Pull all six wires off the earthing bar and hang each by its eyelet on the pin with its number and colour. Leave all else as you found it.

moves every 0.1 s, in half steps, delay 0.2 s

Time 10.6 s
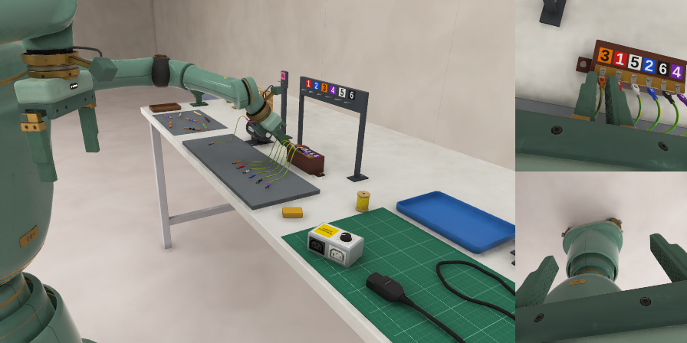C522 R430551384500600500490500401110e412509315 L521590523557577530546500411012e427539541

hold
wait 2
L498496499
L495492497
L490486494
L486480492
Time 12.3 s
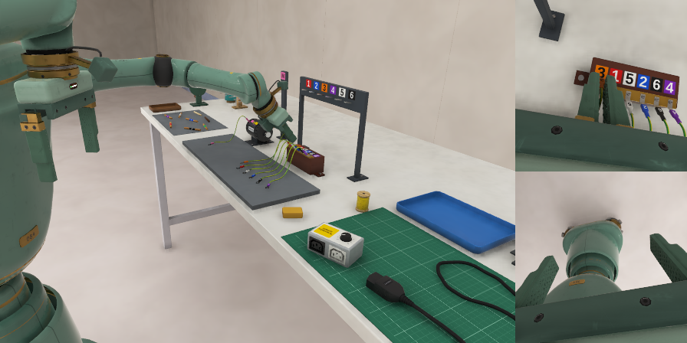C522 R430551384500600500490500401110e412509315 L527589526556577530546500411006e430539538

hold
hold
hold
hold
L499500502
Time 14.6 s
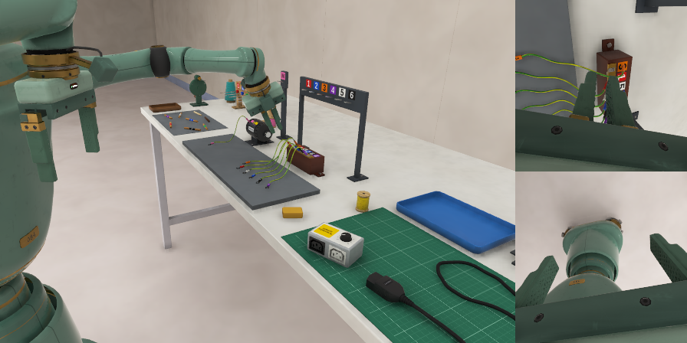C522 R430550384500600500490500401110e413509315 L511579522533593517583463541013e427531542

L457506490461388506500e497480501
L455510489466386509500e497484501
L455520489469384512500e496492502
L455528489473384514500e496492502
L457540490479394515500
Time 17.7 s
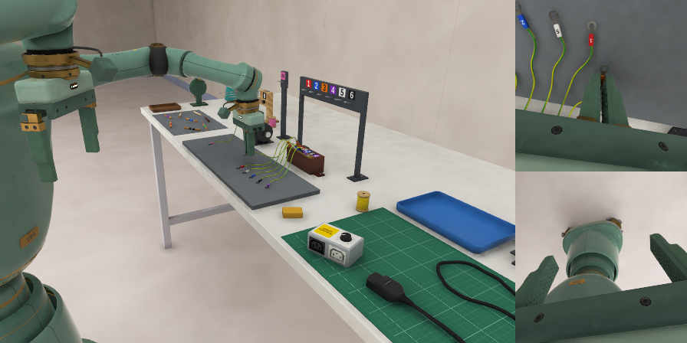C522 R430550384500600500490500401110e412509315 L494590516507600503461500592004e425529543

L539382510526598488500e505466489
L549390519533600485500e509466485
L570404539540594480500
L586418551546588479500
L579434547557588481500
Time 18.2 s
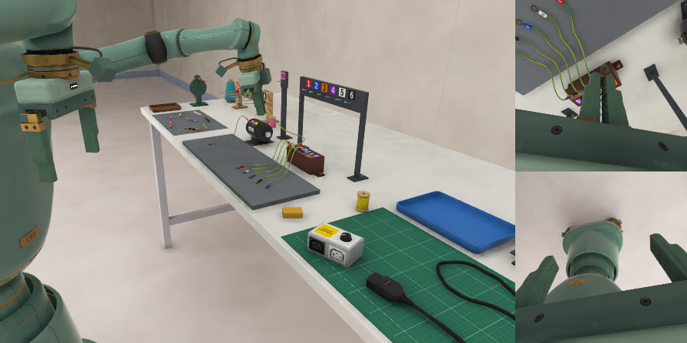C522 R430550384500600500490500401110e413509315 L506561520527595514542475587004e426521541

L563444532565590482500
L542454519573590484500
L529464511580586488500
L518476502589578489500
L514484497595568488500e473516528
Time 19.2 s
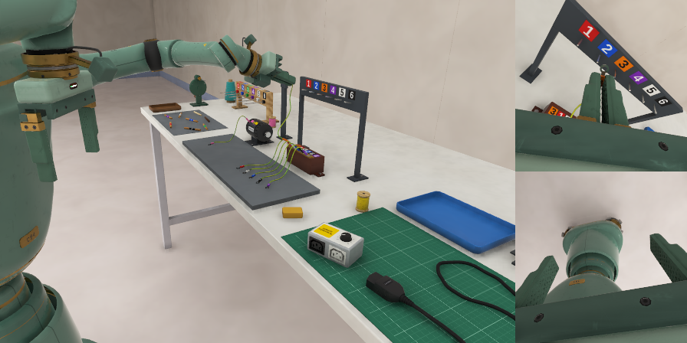C522 R430550384500600500490500401110e413509315 L525545526584528546553468422004e422529546

L508512486553506486500
L503506495524502491500
hold
L497500501501500498500
hold
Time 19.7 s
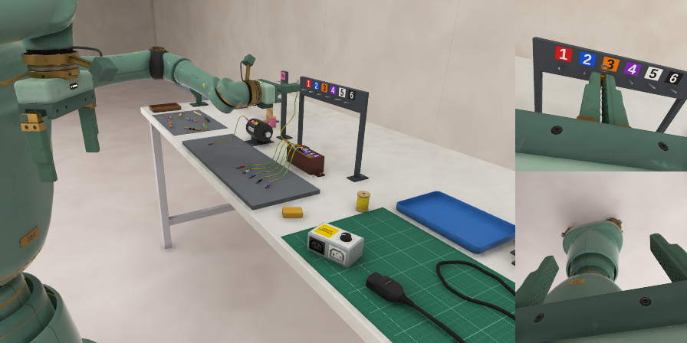C522 R430550384500600500490500401110e413509315 L528548524589499546546500411004e425533544

hold
L500500500
L506498501501500498500
L521492504506500490500
L541494506510500480500
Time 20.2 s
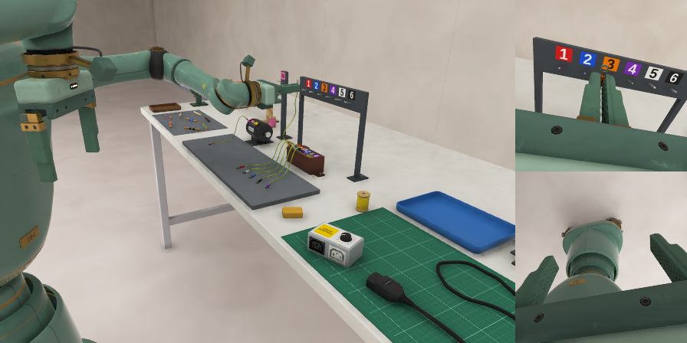C522 R430550384500600500490500401110e413509315 L528548524589497546546500411004e425534544

L559508508512500477500
L560524506509500482500
L537534502503500495500
L513536498494500513500
L502534501483500534500e494476506
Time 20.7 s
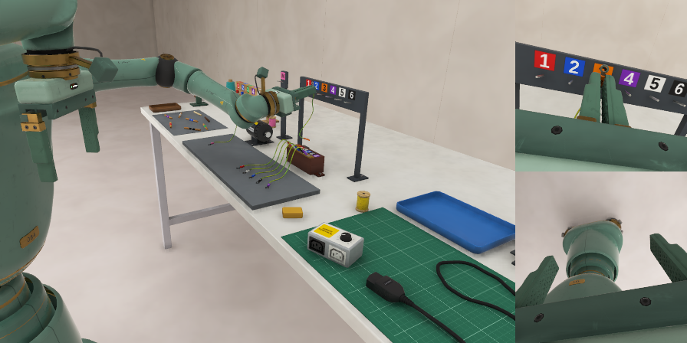C522 R431551384500600500490500401110e413509315 L541551525587482546547500412004e433539535

L500528500479500541500
L498514499486500527500
L498506499494500510500
hold
hold
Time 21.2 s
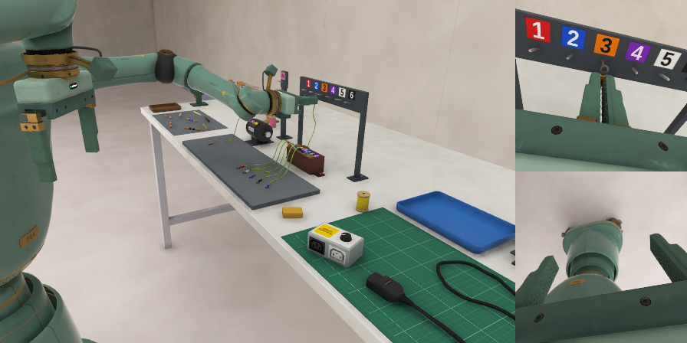C522 R430551384500600500490500401110e413509315 L541557525588507546546500411004e432535536

hold
hold
L500496500
hold
hold
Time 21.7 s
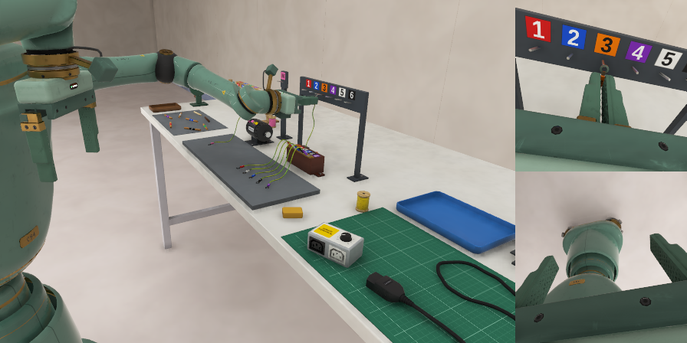C522 R431551384500600500490500401110e413509315 L541557525588507546546500411004e433535536

hold
hold
L501500503
L506500506
L509500505
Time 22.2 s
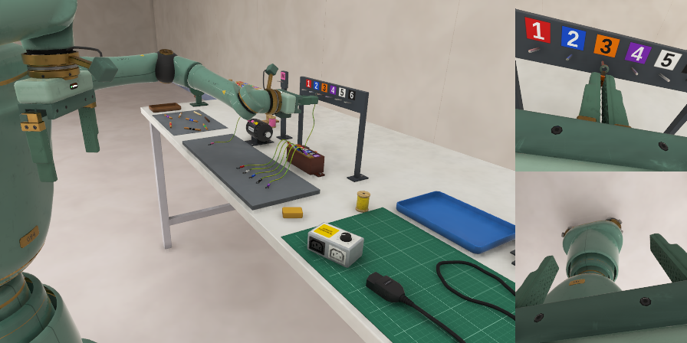C522 R430551384500600500490500401110e413509315 L541557526588507546546500411004e433535535

L509500505
L510502506
L515504507
L516504508
L514504508
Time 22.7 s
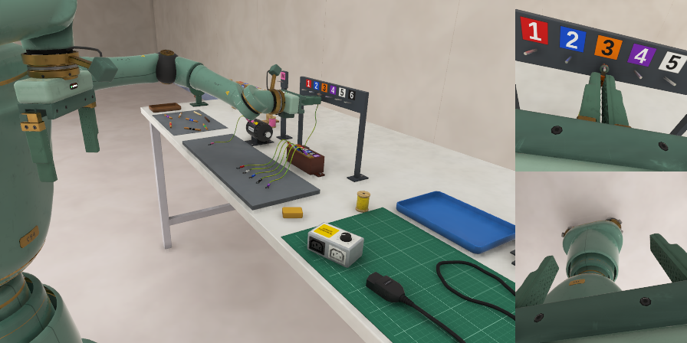C522 R430550384500600500490500401110e413509315 L545558527588507546546500411004e434535534

hold
hold
L498498499
hold
L500498500
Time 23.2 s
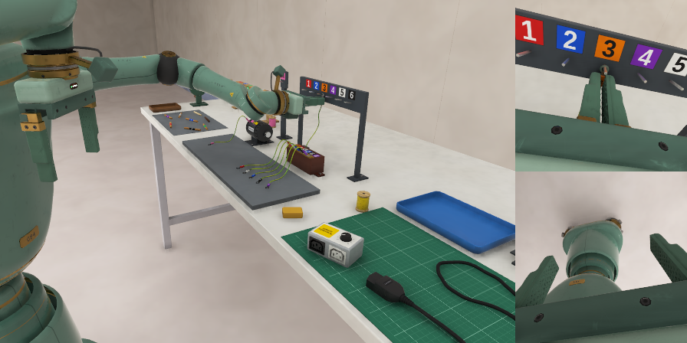C522 R430551384500600500490500401110e413509315 L546558528588507546546500411004e435535533

L500498500500502500513
hold
hold
hold
L492500497
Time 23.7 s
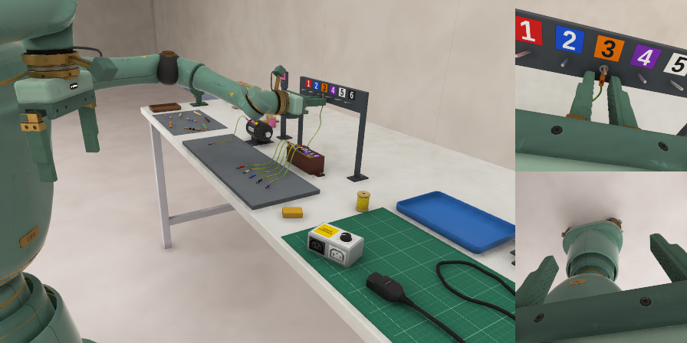C522 R430551384500600500490500401110e413509315 L547558528589507546546500411017e435535533

L474500489497498505500
L454508479492498514494
L435522472484500530500
L423540469477500545500e471474531
L420556467471500555500e475472525
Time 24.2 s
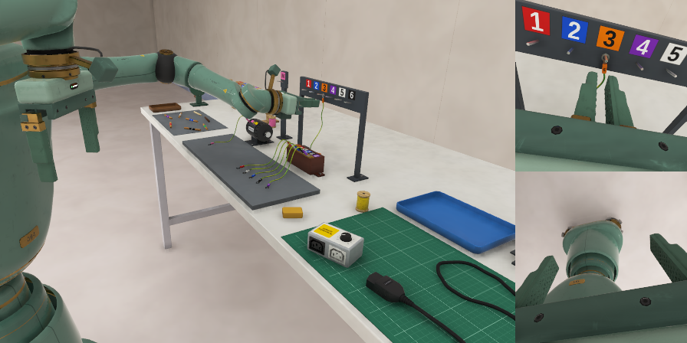C522 R431551384500600500490500401110e413509315 L538561524587520545546500411011e431534537

L421566468469498561500
L429576470467498564500
L444574477469500558500
L470556488479500538500
L488536497490500520500
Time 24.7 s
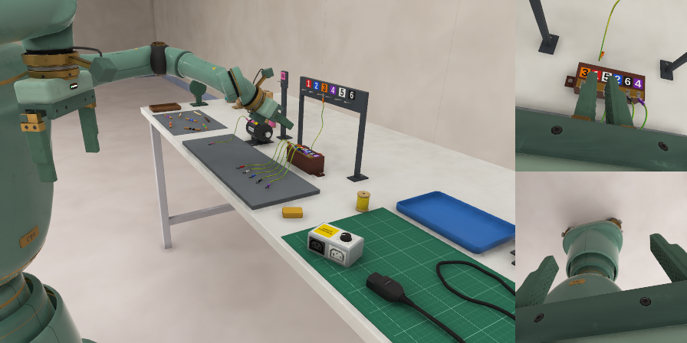C522 R430551384500600500490500401110e413509315 L519578516564570533546500411011e427530541

hold
L498504499498500503500
hold
L500498500
hold
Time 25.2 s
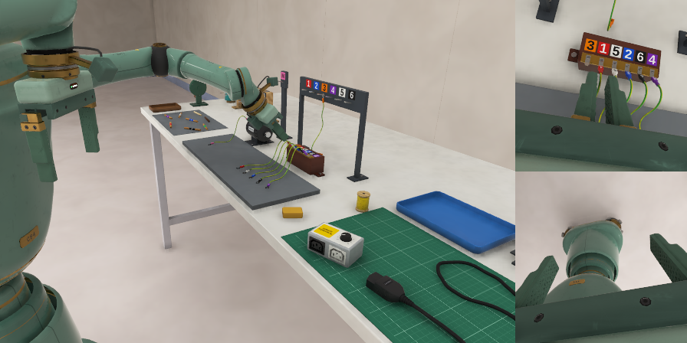C522 R430550384500600500490500401110e413509315 L518583516557577529546500411011e428530540

L502504504
L511516509
L519528512
L520528510
L516524508
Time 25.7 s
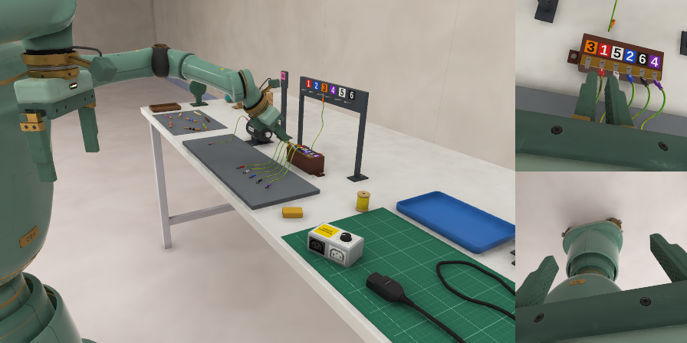C522 R430550384500600500490500401110e413509315 L521586517557577529546500411011e429532539

L512514507
L507510504
L503504502
hold
hold
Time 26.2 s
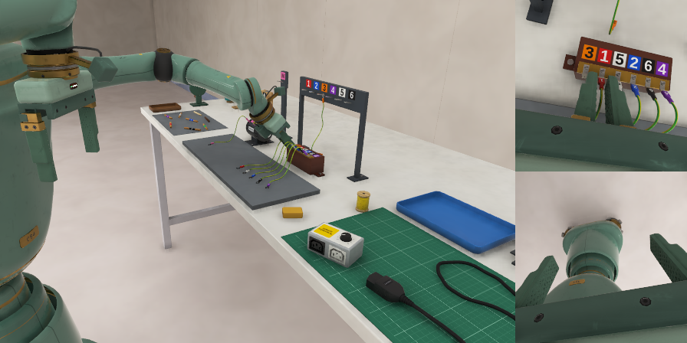C522 R430551384500600500490500401110e413509315 L524590519557577529546500411011e431534538

L500500500500500500489
hold
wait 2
L498498499
L494492499
L490488496
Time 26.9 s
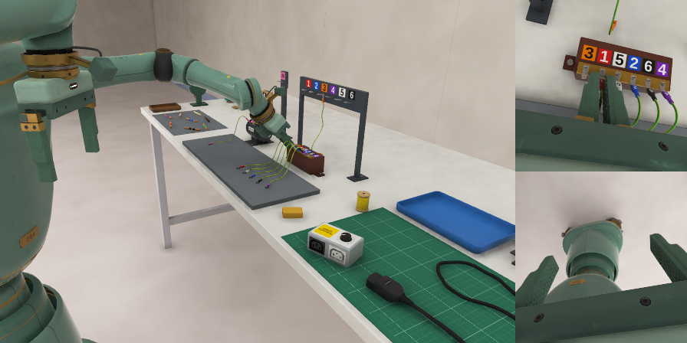C522 R430551384500600500490500401110e413509315 L524590519557577529546500411006e431534538

L485482493
L482476491
L480474490
L489478495
L515490507
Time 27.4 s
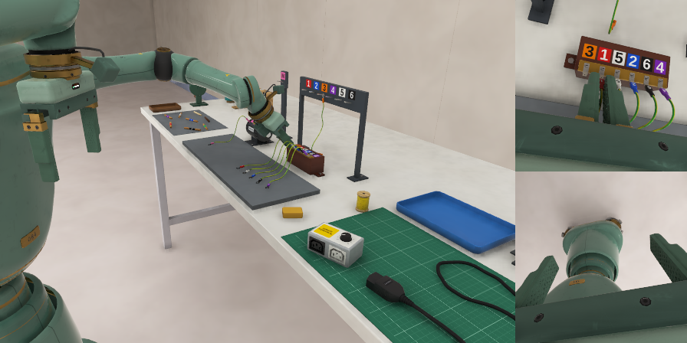C522 R430550384500600500490500401110e413509315 L521587518557577529546500411006e429533539

L533498516
L540506520e518500478
L537516520501500498500
L530524516
L517526511
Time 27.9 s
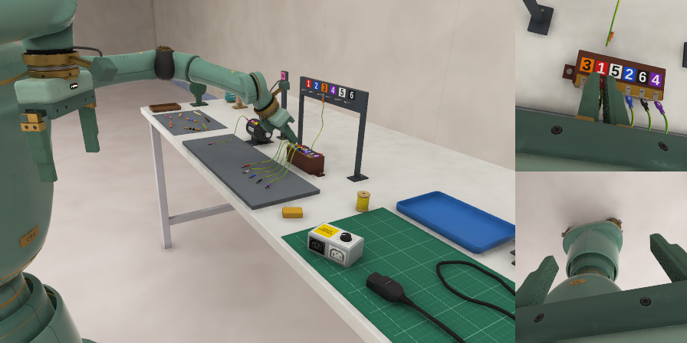C522 R430550384500600500490500401110e412509315 L528588521557577529546500411006e433533535

L507512504
hold
hold
L499500502
L499500502500500500510
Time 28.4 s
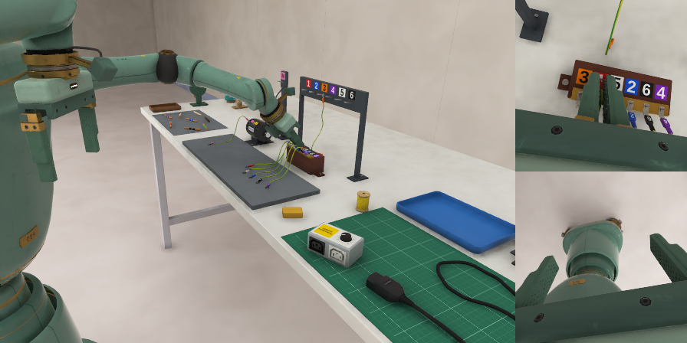C522 R430550384500600500490500401110e412509315 L531591523557576530546500411006e434535534

L500500500500500500507
L498498499
hold
L497496501
L494484499496494500500
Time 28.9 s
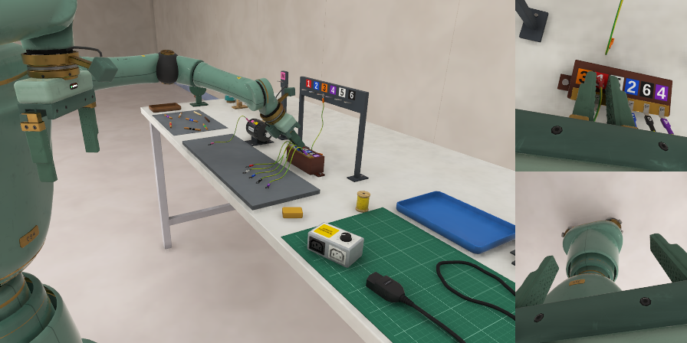C522 R431551384500600500490500401110e412509315 L531591523557577530546500411013e434535534

L489470495488484497500
L476460490466458493500
L465454485447432491500
L460460485437418492500
L459470486437412492500e493478507
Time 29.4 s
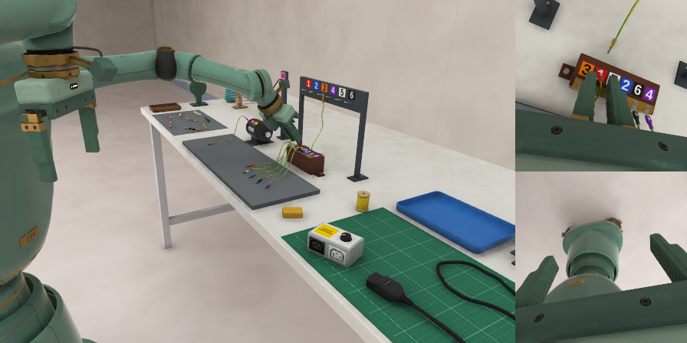C522 R430551384500600500490500401110e412509315 L526584521552581528568480430013e432532536

L460482485440408494500e496476502
L462486486444404496500e498476499
L463490487447404498500
L462494488451402500500
L461498487455400500500
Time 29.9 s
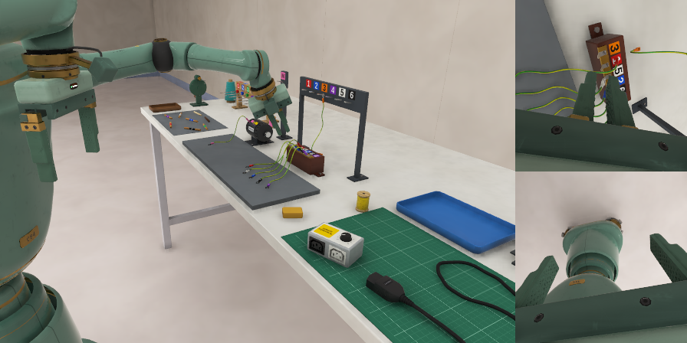C522 R430551384500600500490500401110e413509315 L516579517537591519589459519013e430526537

L462500486458398503500
L462502486462398505500e500480496
L462506486464396506500
L461510487467394508500
L461516487472394511500
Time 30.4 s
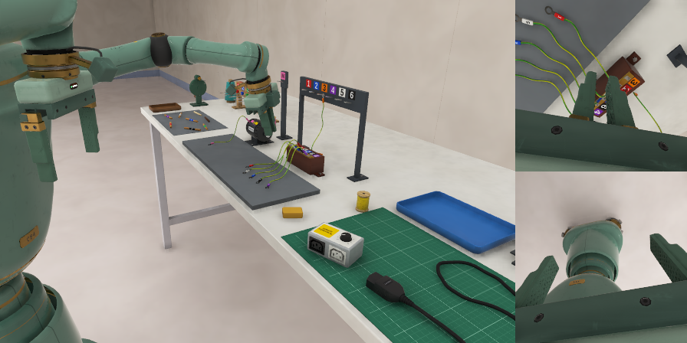C522 R431551384500600500490500401110e413509315 L507579514521597511534483593013e429522537

L463524487477396511500
L463532487481398512500
L465546488485410512500e502496497
L470554488490428513500e505506496
L479548492493456507500e503508499
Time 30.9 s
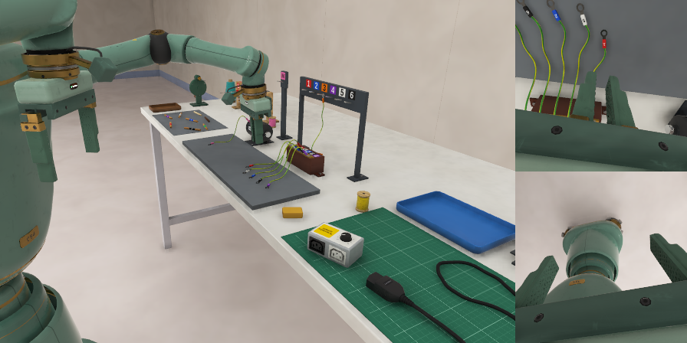C522 R430550384500600500490500401110e413509315 L497587510504600502447500585013e429521537

L489534495498480503500e502512501
L496514500e503506499
hold
hold
L501512498498508499500
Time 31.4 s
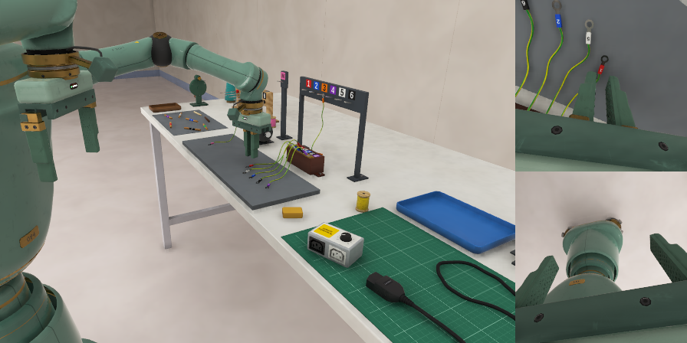C522 R430550384500600500490500401110e413509315 L494595509500600500430500572013e430523537

L501526498498512499500
L500532500500510500500
L500526500500506500500
L500518500
L500510500
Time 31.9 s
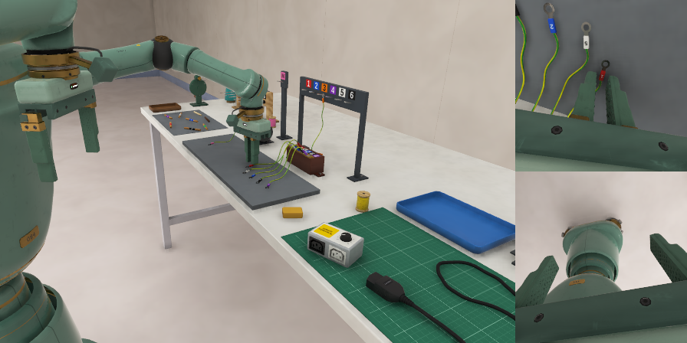C522 R431551384500600500490500401110e413509315 L495601509500600500435500576013e431526537

L498506499
hold
hold
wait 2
L499500502500500500486
hold
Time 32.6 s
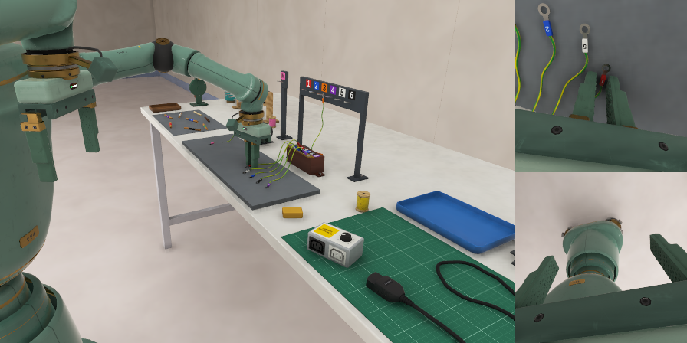C522 R430551384500600500490500401110e413509315 L495602509500600500435500576013e431527536

hold
hold
L500492500501504498500
L500478500502510497500
L504452500504522493500
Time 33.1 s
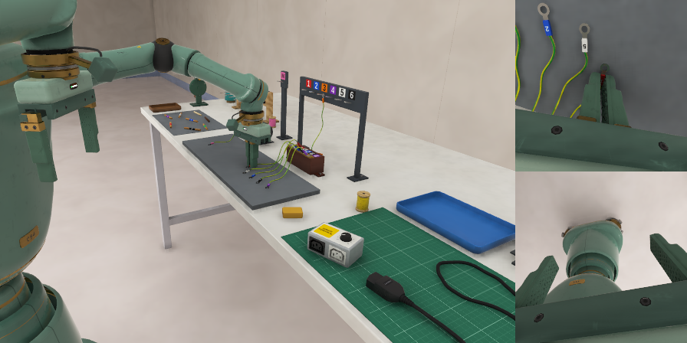C522 R430551384500600500490500401110e413509315 L495602509500600500436500577004e431527537

L511424502508540491500
L517400503512562489500
L525386506516582489500
L530384512521594489500
L538388519526600488500e496472495
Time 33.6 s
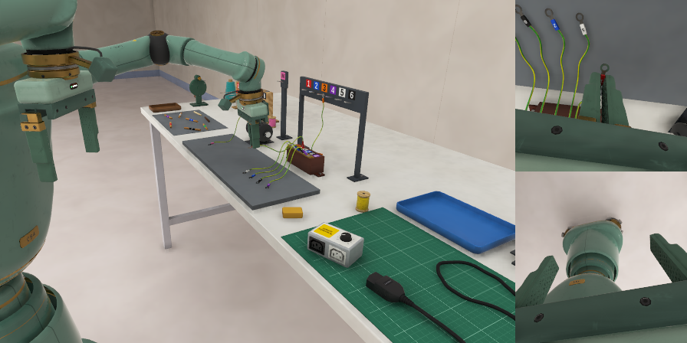C522 R430550384500600500490500401110e413509315 L498581510511599505476497597004e428520538

L549400535534598486500e499474494
L567414555541590483500
L577428566547586482500
L573444564554588482500
L560454556563588482500
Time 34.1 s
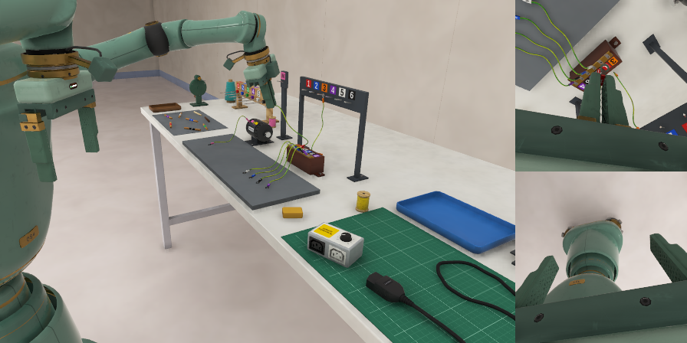C522 R430551384500600500490500401110e413509315 L513557521533593518554466577004e428516537

L544466546572588486500
L534476535578582487500
L528484527586576487500e473520533
L521486523593568487500e474518531
L517488518599558484500e471524531
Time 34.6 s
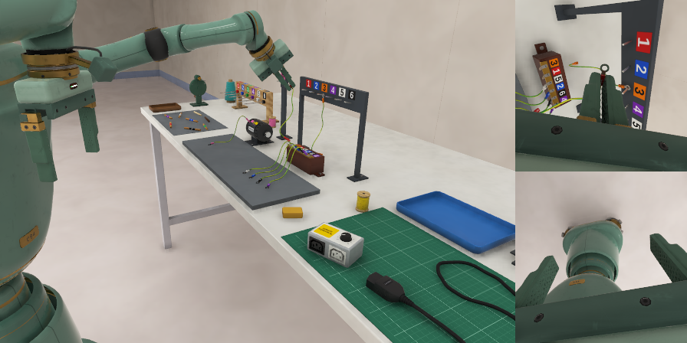C522 R431551384500600500490500401110e412509315 L525548532564569535576436486004e425521542

L516492517604546480500e477528526
L517496518606534476500e487534518
L515496514601522473500e497534508
L513500510590512473500e508532498
L511506512569504472500
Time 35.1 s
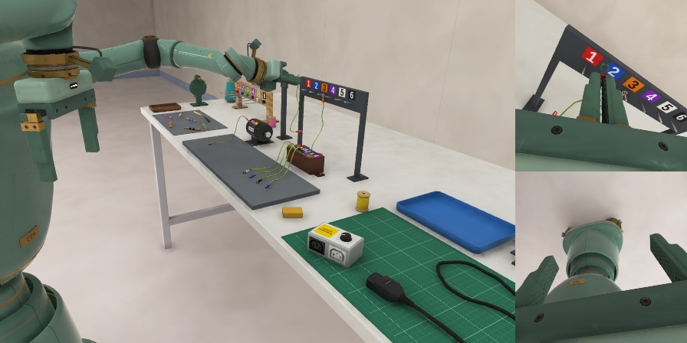C522 R430551384500600500490500401110e413509315 L530546537587516547550476417004e420528547

L511516516548502471500
L505526519525502478500
L498536518506500494500
L497538517492500516500
L496538514480500540500
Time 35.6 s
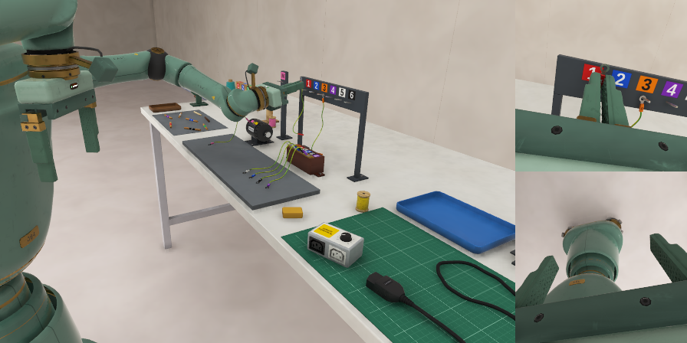C522 R431551384500600500490500401110e413509315 L532551542587482546546500411004e423535545

L497526508480500540500
L497512501488500523500
L499504497496500507500
L500500500
hold
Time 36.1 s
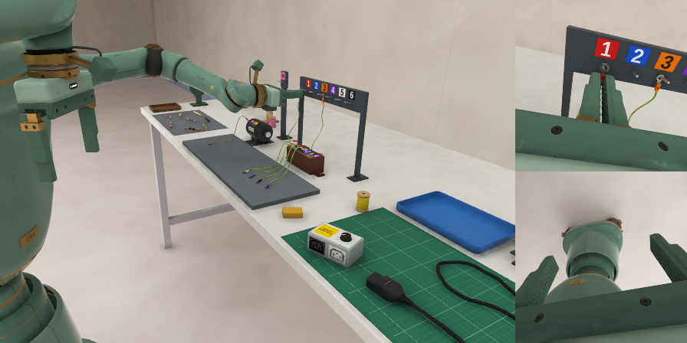C522 R430551384500600500490500401110e413509315 L532557543588507546546501411004e421532547

hold
L502502501
L505506503
L508506503
L507504504
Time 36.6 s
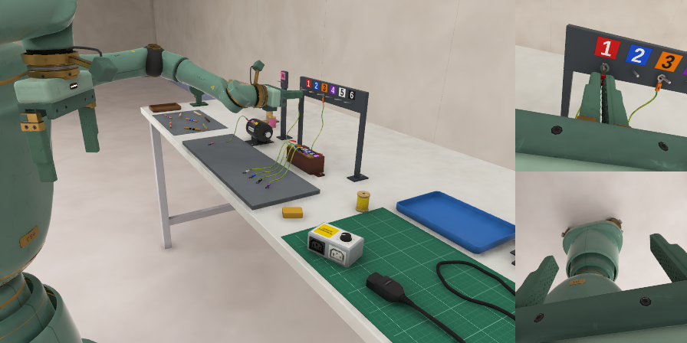C522 R430551384500600500490500401110e413509315 L533557544588507546546500411004e421532547

L510502506
L514502508
L515502509
L515502507e511498490
L510502504e511494490
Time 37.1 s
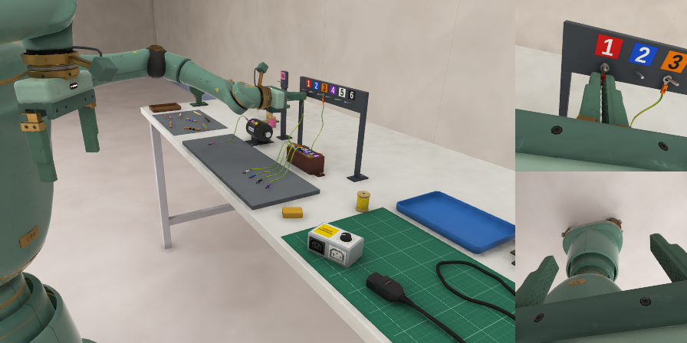C522 R431551384500600500490500401110e413509315 L536558545588507546546500411004e423533545

hold
hold
hold
L497498501500500500513
hold
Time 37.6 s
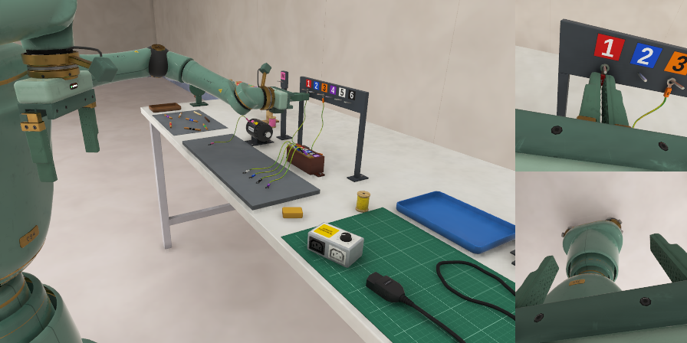C522 R430551384500600500490500401110e413509315 L537559546588507546546500411004e424532544

hold
L500498500
L494500494499500502500
L478502482497500505500
L463506465492500514494
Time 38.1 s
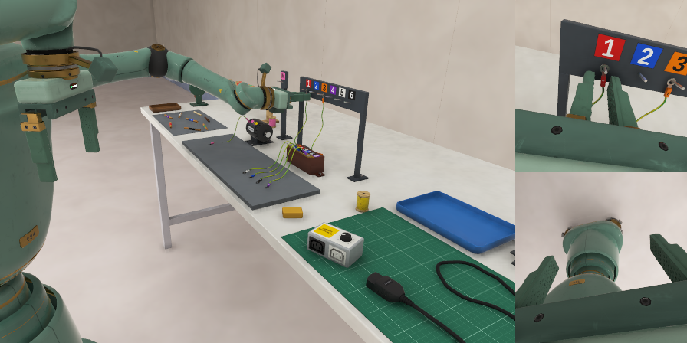C522 R431551384500600500490500401110e412509315 L537559546588508546546500411017e424532544

L451522439484500530500
L447540418477500545500
L452554407472500553500
L457564405470498559500e528470470
L465574405468500563500e541474457
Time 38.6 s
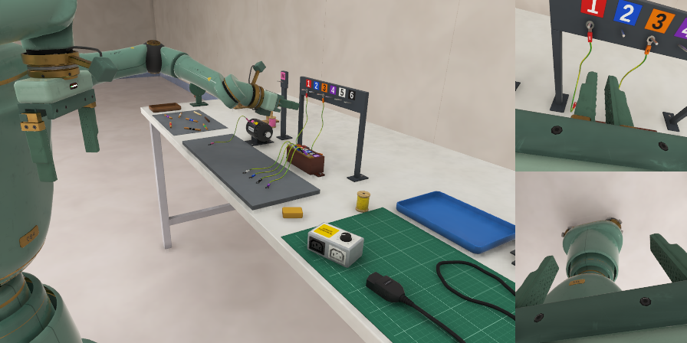C522 R430550384500600500490500401110e412509315 L525567529582539542546500411011e422528545

L473572415471500558500e540480454
L487556445479500541500
L499536476489500521500
L501518494495500509500
hold
